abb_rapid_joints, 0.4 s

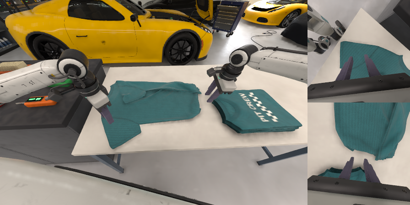R joints 97 33 -106 76 93 -71 -58, 605 -209 94, 19 3 -98, 97 17 19, 37. L joints 66 66 -62 127 -94 100 29, 356 273 111, 0 0 -100, 50 86 0, 43. Torso joints 342. Base. Head 11 49. Camera 147 15 508, 65 13 -75, 20 -98 0
T_ROB_R: MoveAbsJ [97.2,33.3,-105.6,75.5,92.7,-70.8,-57.6], vmax, fine, tool0;
T_ROB_R: g_MoveTo 37.0;
T_ROB_L: MoveAbsJ [66.5,65.5,-62.5,126.9,-94.0,100.4,28.6], vmax, fine, tool0;
T_ROB_L: g_MoveTo 42.8;
Set_torso [342.1];
Set_base [0.0,0.0,0.0];
Set_head [11.4,48.8];

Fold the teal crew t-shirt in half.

T_ROB_R: MoveAbsJ [96.3,31.3,-105.6,72.5,94.8,-73.6,-59.2], vmax, fine, tool0;
T_ROB_L: MoveAbsJ [64.9,65.8,-63.4,130.9,-95.3,99.2,14.6], vmax, fine, tool0;
